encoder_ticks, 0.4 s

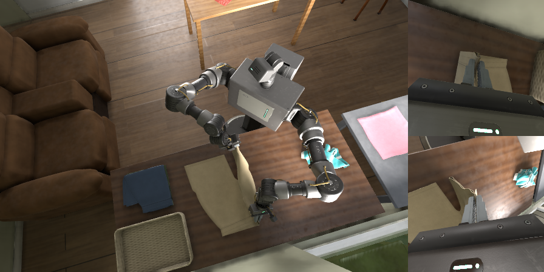R joints 114 11 -92 109 -57 40 -26, 364 37 252, -37 32 -87, -66 57 49, 4. L joints 111 39 -114 104 -76 -20 24, 623 348 152, 49 24 -84, 71 -67 22, 8. Torso joints 625. Base. Camera 721 161 1367, -25 -26 -93, -59 81 -7
3346,2176,1004,3285,1404,2499,1756,4,3310,2487,755,3233,1182,1825,2320,8,625,0,0,2048

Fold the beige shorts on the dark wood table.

3347,2164,1003,3274,1404,2503,1748,0,3314,2506,754,3248,1176,1822,2325,5,625,0,0,2042
